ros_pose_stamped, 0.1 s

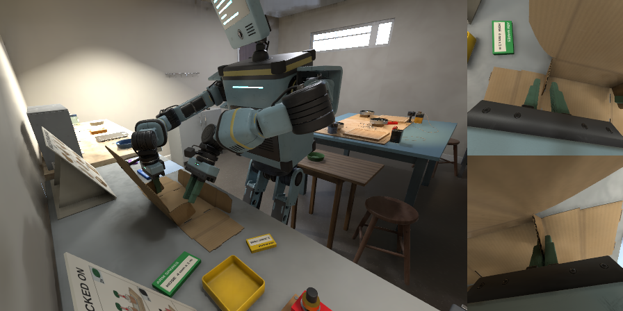R 505 -128 37, -7 -1 -100, -1 -100 1, 2. L 493 105 96, 57 -1 -82, 0 -100 0, 21. Base. Camera 771 636 455, -62 -70 -36, -74 67 -4
right_pose: {position: {x: 0.5054, y: -0.1275, z: 0.0372}, orientation: {x: 0.999, y: -0.005, z: -0.037, w: 0.005}}
right_gripper: {position: 0.0023}
left_pose: {position: {x: 0.4928, y: 0.1047, z: 0.0958}, orientation: {x: 0.955, y: -0.001, z: 0.296, w: 0.003}}
left_gripper: {position: 0.0213}
base: {forward: 0.0000, left: 0.0000, turn_left: 0.000}

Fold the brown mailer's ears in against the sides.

right_pose: {position: {x: 0.4985, y: -0.1267, z: 0.0272}, orientation: {x: 0.999, y: -0.001, z: 0.047, w: 0.004}}
right_gripper: {position: 0.0002}
left_pose: {position: {x: 0.4379, y: 0.1135, z: 0.1123}, orientation: {x: 0.986, y: 0.003, z: 0.167, w: 0.000}}
left_gripper: {position: 0.0119}
base: {forward: 0.0002, left: 0.0000, turn_left: 0.000}
